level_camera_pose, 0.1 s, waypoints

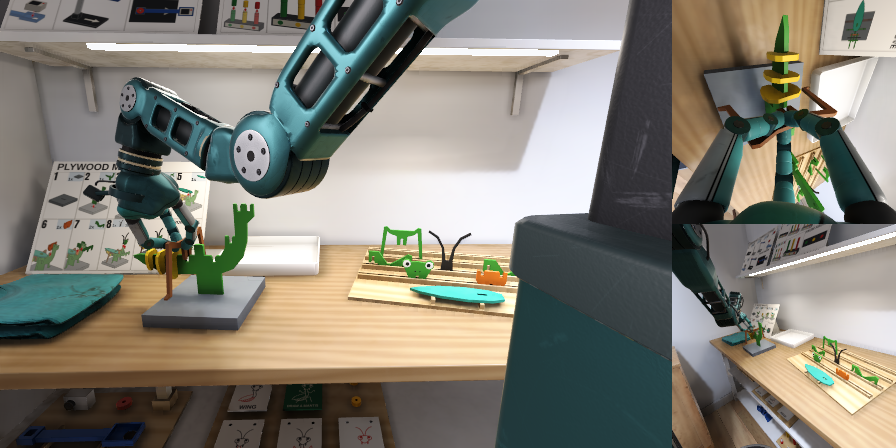R -294 178 580, 9 87 49, 53 -46 71, 1, tips 0 -7 151, 6 3 151, -12 7 153. Base. Camera 1073, 0 24 97, 100 0 0
R426544395509587549553454571001t500500500i500500500m500500500 B500500500

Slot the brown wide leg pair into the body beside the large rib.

R426547395510586550554454570008t500513492i481489486m524486483
